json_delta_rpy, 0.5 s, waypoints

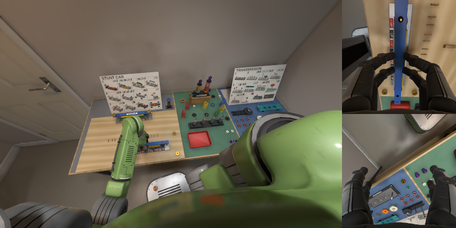R 111 -566 178, 0 0 -100, 68 73 0, 126, tips 18 -74 147, 18 74 147, -18 74 147, -18 -74 147. L 368 73 96, 0 0 -100, 99 -16 0, 14, tips 19 15 145, 18 -15 145, -18 -15 145, -18 15 146. Base. Camera 98 -22 795, 52 -16 -84, -29 -96 0

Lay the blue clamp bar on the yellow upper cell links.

{"left": {"position": {"x": 0.2, "y": -0.3, "z": -10.7}, "rotation": {"roll": 0.0, "pitch": -0.1, "yaw": 0.0}, "grip": 0.00, "thumb": {"thumb_x": 0.0, "thumb_y": -19.1, "thumb_z": -9.0}, "index": {"index_x": 0.0, "index_y": 27.1, "index_z": -13.1}, "middle": {"middle_x": 0.0, "middle_y": 28.4, "middle_z": -14.9}, "ring": {"ring_x": 0.0, "ring_y": -29.3, "ring_z": -15.9}}, "base": {"forward": 0.0, "left": 0.1, "turn_left": 0.0}}
